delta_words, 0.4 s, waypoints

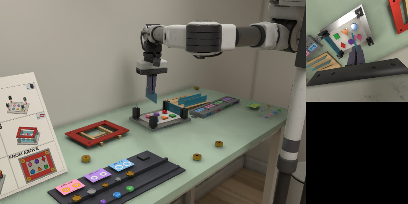R 3 376 1259, 0 100 1, -91 0 -42, 3. Base. Camera 499, 1 32 95, 100 -3 0

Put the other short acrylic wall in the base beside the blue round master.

R left 24 down 12 near 44 ccw 13 close 3 B500500500
